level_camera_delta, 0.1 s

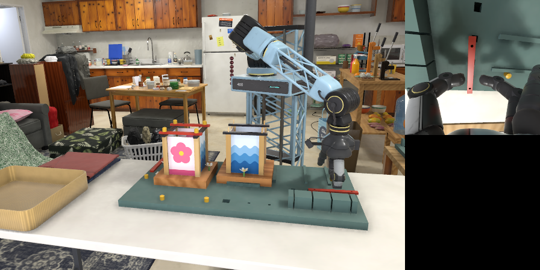R 430 479 1058, 2 100 7, 19 -7 98, 28, tips 0 -27 158, 30 125 157, 0 24 160, -30 125 157. Base. Camera 542, -1 27 96, 100 3 0

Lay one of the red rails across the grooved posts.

R500502500500500500501t500501499i500499500m500500500r500499501 B500500500
